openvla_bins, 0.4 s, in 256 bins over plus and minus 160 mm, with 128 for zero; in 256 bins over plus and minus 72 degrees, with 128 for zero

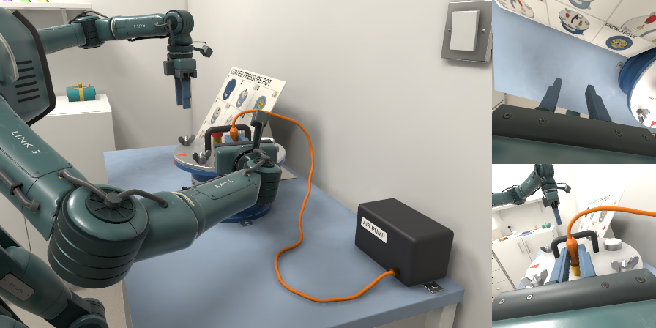R -24 -49 852, -22 -37 90, 97 -9 20, 16. L -172 -169 1134, 1 94 33, 45 30 -84, 42. Base. Camera 402, 0 -95 -32

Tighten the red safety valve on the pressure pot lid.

128 134 130 127 128 128 2 128 128 128 128 128 128 98 128 128 128
